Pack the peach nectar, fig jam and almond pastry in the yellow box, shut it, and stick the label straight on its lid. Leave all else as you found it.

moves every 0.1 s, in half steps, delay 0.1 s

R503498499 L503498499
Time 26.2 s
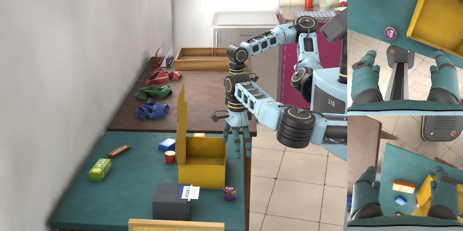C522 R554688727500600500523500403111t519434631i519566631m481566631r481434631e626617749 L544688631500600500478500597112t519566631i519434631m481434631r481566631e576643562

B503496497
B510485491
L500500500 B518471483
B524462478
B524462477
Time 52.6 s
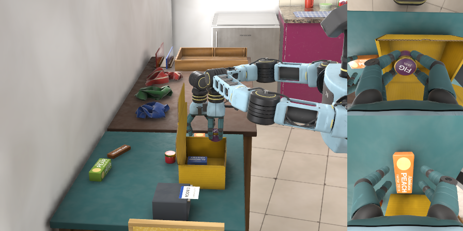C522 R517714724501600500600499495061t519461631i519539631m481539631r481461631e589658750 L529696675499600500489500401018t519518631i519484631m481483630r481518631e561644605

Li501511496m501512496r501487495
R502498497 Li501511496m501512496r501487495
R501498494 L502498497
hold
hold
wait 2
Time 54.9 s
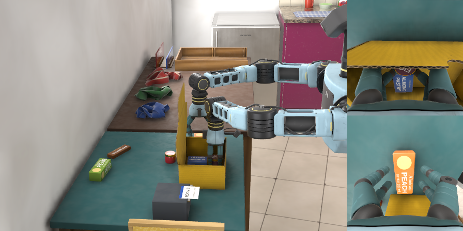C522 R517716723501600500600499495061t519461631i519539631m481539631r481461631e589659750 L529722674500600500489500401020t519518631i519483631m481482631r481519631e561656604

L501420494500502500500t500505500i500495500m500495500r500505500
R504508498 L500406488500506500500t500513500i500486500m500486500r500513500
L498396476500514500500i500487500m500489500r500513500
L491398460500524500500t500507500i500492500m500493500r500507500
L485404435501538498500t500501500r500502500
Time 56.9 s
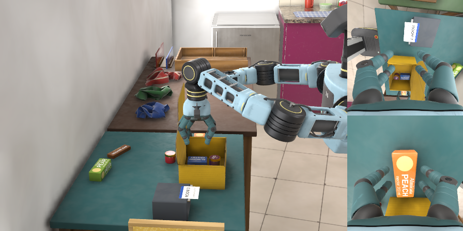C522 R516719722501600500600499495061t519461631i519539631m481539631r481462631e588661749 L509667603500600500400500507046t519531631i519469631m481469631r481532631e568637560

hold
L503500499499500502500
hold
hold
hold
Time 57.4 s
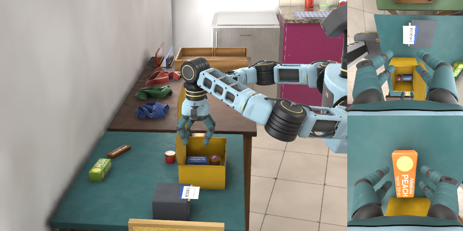C522 R516719722501600500600499495061t519461631i519539631m481539631r481462631e588661749 L508667602500600500401500512046t519531631i519469631m481469631r481532631e568636560

hold
hold
R502500501 L503498502
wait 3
R502512501t500505500i500495500m500495500r500505500
R502526501
R503530499t500505500i500495500m500495500r500505500
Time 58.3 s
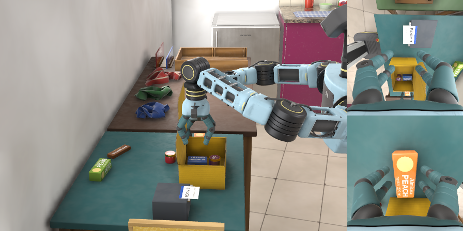C522 R516720722501600500600499495059t519462631i519538631m481538631r481463631e588661749 L509667602500600500401500511046t519531631i519469631m481469631r481532631e568636560

R503524499t500505500i500495500m500495500r500505500
Rt500505500i500495500m500495500r500505500
R503506499t500505500i500495500m500495500r500505500
Rt500505500i500495500m500495500r500505500
Rt500501500i500498500m500499500r500501500
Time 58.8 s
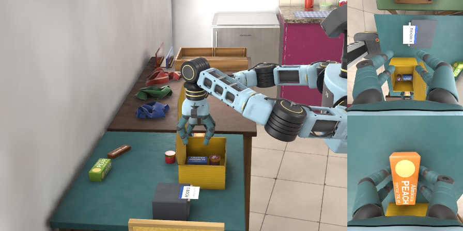C522 R516724722501600500600499495044t519470631i519530631m481530631r481470631e588663749 L509667602500600500401500511046t519531631i519469631m481469631r481532631e568636560

Rt500504499i500494499m500494499r500506499
Rt500507498i500488497m500488497r500511497
Rt500509498i500486497m500486497r500514497
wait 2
R503494499
R503474499
R502450501
R502426501
R503414499
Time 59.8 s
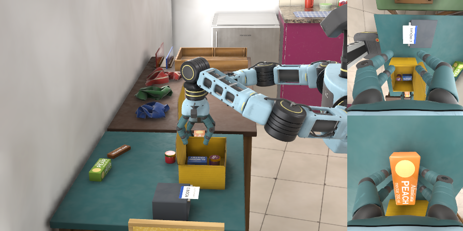C522 R516720723501600500600499495041t519471631i519529631m481529631r481471631e588662749 L508667602500600500401500511046t519531631i519469631m481469631r481532631e568636560

R503410499
R505410499
R519414499500508500500e504462509
R535420492500522500500
R556444472500546500500
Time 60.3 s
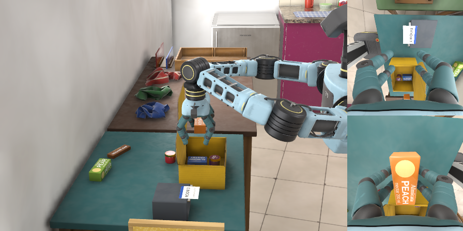C522 R518702722500600500600500493041t519471631i519529631m481529631r481471631e589655750 L508667602500600500401500511046t519531631i519469631m481469631r481532631e568636560

R567468444500568500500
R550488411500580500500
R522496388499582497500
R497500371499580497500
R486500366498578499500
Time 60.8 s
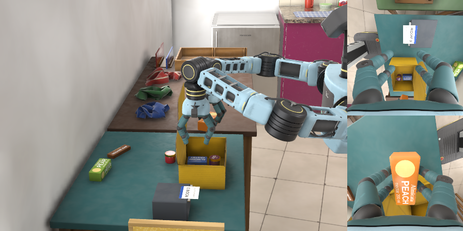C522 R527696707500600500584500446041t519471631i519529631m481529631r481471631e590653752 L509667602500600500401500511046t519531631i519469631m481469631r481532631e568636560

R486500366500578500500e445494412
R487498367500578500500e451492406
R487496367499578502500e455492399
R486496366499578502500e462496392
R485498368499576502500e467494383 L502500501
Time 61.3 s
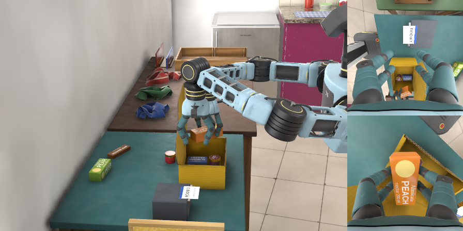C522 R523696679501600501541500409041t519471631i519529631m481529631r481471631e579652733 L509667602500600500401500511046t519531631i519469631m481469631r481532631e568636560

R485498371499576502500
R488498386499566502500
R490496406499556502500
R495496441499534502500
hold
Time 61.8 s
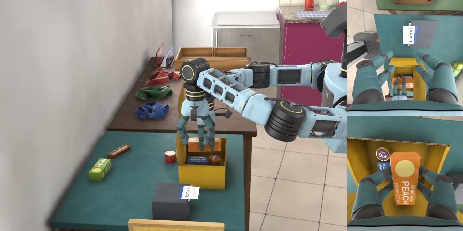C522 R520696654501600501493501400041t519471631i519529631m481529631r481471631e574651709 L508667602500600500401500511046t519531631i519469631m481469631r481532631e568636560

hold
R502498504499502502500
hold
hold
hold
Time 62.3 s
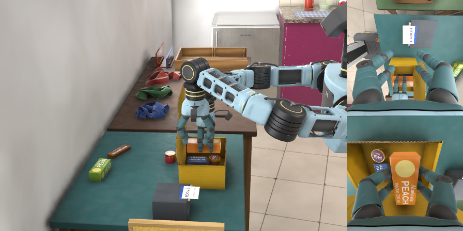C522 R519696652500600500489500401041t519471631i519529631m481529631r481471631e574651706 L508667602500600500401500511046t519531631i519469631m481469631r481532631e568636560

R503522502
R503548502
R503578502
R502590501
R502594501
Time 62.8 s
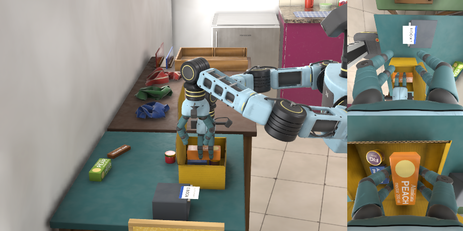C522 R519705652501600500489500401041t519471631i519529631m481529631r481471631e574654706 L508667602500600500401500511046t519531631i519469631m481469631r481532631e568636560

R504590500e505540496
R505574503e503530495
R503556502
R503530502
R503514502
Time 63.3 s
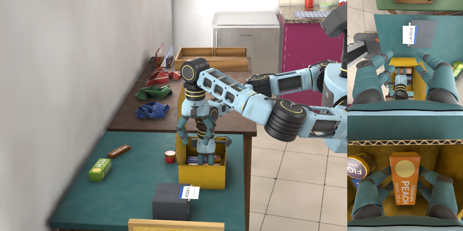C522 R519722652501600500489500401041t519471631i519529631m481529631r481471631e574662706 L508667602500600500401500511046t519531631i519469631m481469631r481532631e568636560

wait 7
R503496502
hold
hold
hold
R503498502t500504499i500494499m500494499r500506499 L511498525t500495500i500505500m500505500r500495500
R503494502t500499500i500499500m500499500r500499500 L516496551e493486524
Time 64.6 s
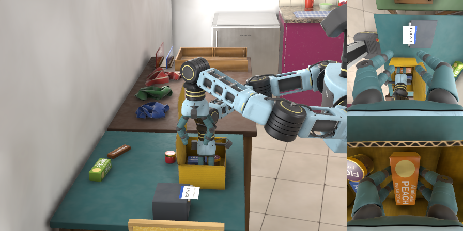C522 R520723652500600500489500401041t519471631i519529631m481529631r481471631e575663706 L508667602500600500401500511046t519531631i519469631m481469631r481532631e568636560

R503472502t500498500i500502500m500502500r500498500 L514492587t500495500i500505500r500495500e484474551
R502446504t500496500i500504500m500504500r500496500 L504488607t500495500i500505500m500505500r500495500e481472572
R501418505500498500500t500494500i500506500m500507500r500494500 L493486603t500496500i500505500r500495500
R504404509498494499500i500506500 L485486581t500497499i500504499m500504499r500495499
R505396519498484499500i500504500m500503500 L487490550t500494499i500509498m500509498r500490498
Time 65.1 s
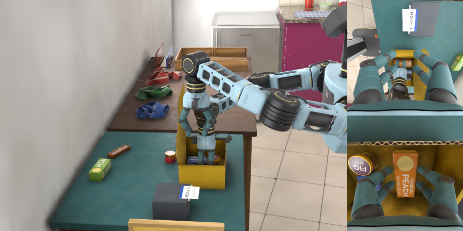C522 R520716653500600500489500401050t519466631i519533631m481533631r481467631e574660707 L509666618500600500401500511032t519523631i519476631m481476631r481525631e565632570

R506394534500474500500 Lt500498500i500503500m500502500r500497500
R510396554500460500500e502450548 Lt500496499i500506499m500506499r500494499e499500509
R513400573500446500500 Lt500503501i500497501m500497501r500504501
R517408593500430500500 Lr500504501
R518416608500420500500
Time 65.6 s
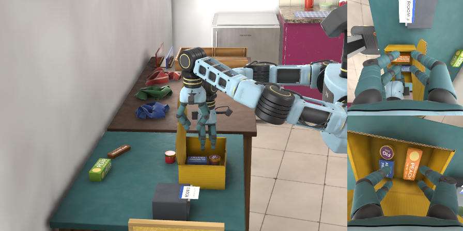C522 R520694660500600500510500401057t519463631i519537631m481536631r481464631e574650715 L507665624500600500401500511021t519519630i519482630m481482630r481518630e564631577

R517422617500414500500 Lt500501500
R518422620501410498500e528464579
R518424620501410498500e536450577
R516424619501408498500e542442571
R506428617501406498500e539444553
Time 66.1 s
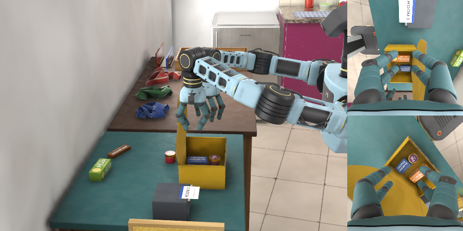C522 R523679682500600499561500421057t519463631i519537631m481536631r481464631e579643733 L507664624500600500401500511028t519522631i519478631m481478631r481522631e564631576

R488432607500404500500e529448529
R465452579500414500500e508464495
R449472547502430501500
R457490521502458501500
R476498505502480501500
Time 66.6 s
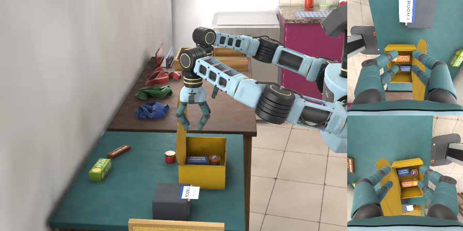C522 R520665704501600499598499480057t519463631i519537631m481536631r481464631e584633739 L507664624500600500401500511028t519522631i519478631m481478631r481522631e564631577

R494500499502494501500
hold
hold
hold
R503500499
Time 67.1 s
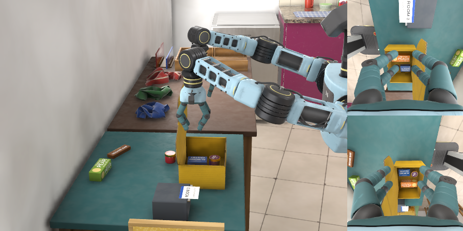C522 R517664705501600500599499489057t519463631i519537631m481536631r481464631e583633736 L507664624500600500401500511028t519522631i519478631m481478631r481522631e564630576

R500500500501500503500t500506500i500494500m500494500r500506500 L499498502501500503500t500499500r500499500
R481498501501500510500t500512500i500488500m500488500r500512500 L482498503501500510500t500496499i500505499m500505499r500494498
R459500499502500520500t500512500i500488500m500488500r500512500 L461498507502500520500t500497500i500503500m500503500r500497500
R439502497503500527500t500512500i500488500m500488500r500512500 L441502509503500527500t500497499i500505499m500504499r500495499
R433510495503500530500t500502499i500496499m500496499r500504499 L434510510503500530500t500501500i500499500m500499500r500501500
R446526496503500523500t500505499i500491498m500491498r500509498 L448528509503500523500t500500501i500499501m500500501
